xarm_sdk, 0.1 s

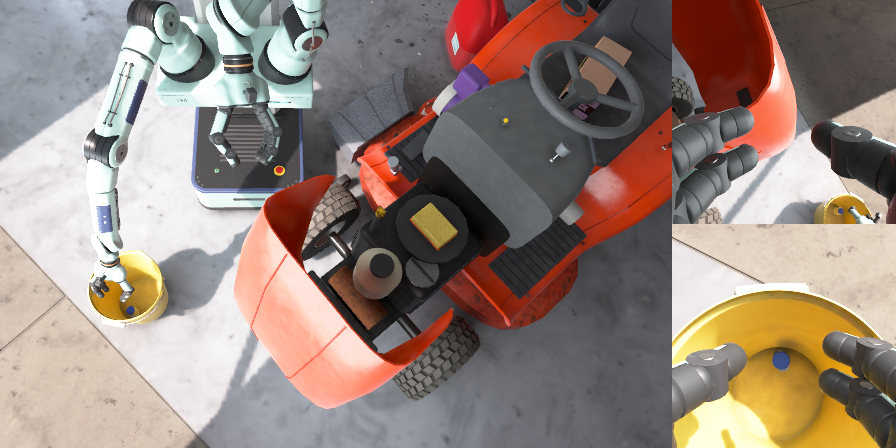R 721 -481 331, 43 -16 -89, -36 -93 0, 54, tips 0 -39 177, 15 37 178, -15 38 178. L 641 77 1236, 69 6 -72, 32 -92 23, 40, tips 0 32 176, 15 -31 178, -15 -31 178. Camera 1167 152 2180, -36 11 -93, 5 99 10
right.set_servo_cartesian([721.5, -480.7, 331.2, -179.9, -27.5, -21.0])
right.set_gripper_position(303)
right.move_thumb(0.0, -39.2, 176.9)
right.move_index(15.2, 37.4, 178.1)
right.move_middle(-15.2, 37.8, 178.0)
left.set_servo_cartesian([641.2, 76.7, 1235.6, 162.5, -41.2, 30.8])
left.set_gripper_position(223)
left.move_thumb(0.0, 31.6, 176.0)
left.move_index(15.2, -31.0, 177.6)
left.move_middle(-15.2, -30.9, 177.6)

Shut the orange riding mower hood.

right.set_servo_cartesian([707.1, -474.5, 362.2, -180.0, -27.3, -21.0])
right.set_gripper_position(304)
right.move_thumb(0.0, -38.6, 176.9)
right.move_index(15.2, 38.0, 178.0)
right.move_middle(-15.2, 38.0, 178.0)
left.set_servo_cartesian([685.4, 99.9, 1235.0, 156.5, -40.0, 36.6])
left.set_gripper_position(222)
left.move_thumb(0.0, 31.2, 175.8)
left.move_index(15.2, -30.6, 177.5)
left.move_middle(-15.2, -30.5, 177.5)
